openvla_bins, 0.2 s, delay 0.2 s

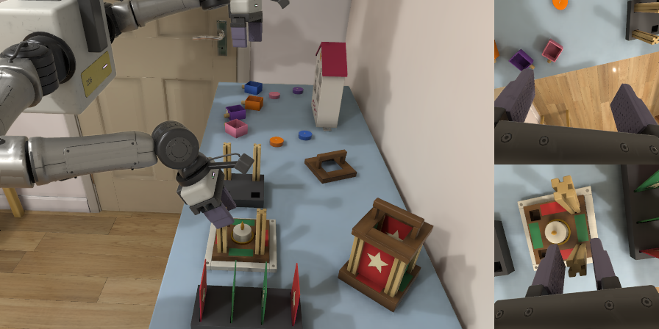R -45 95 745, 47 75 46, -5 55 -83, 34. L 2 -343 1047, 4 90 43, -40 41 -82, 94. Base. Camera 617, 1 -83 -55

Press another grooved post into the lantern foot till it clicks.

128 113 119 128 128 128 92 128 128 128 128 128 128 255 128 128 128
